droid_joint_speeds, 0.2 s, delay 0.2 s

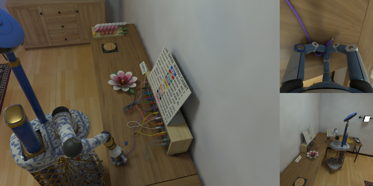R joints 98 66 52 137 40 -61 4, 317 -338 14, 24 -51 -83, -61 -74 28, 3, tips 0 -11 132, 7 4 130, -8 6 133. Torso joints 591. Base. Camera 28 -902 1430, 38 56 -74, 86 -51 5

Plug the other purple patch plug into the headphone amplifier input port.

[0.09, -0.33, 0.23, 0.10, 0.33, 0.14, -0.08, 1.00, 0.000, 0.010, -0.004, -0.007, -0.009, -0.008, 0.012, -0.003, -0.008, 0.000, 0.000, 0.000, 0.00]
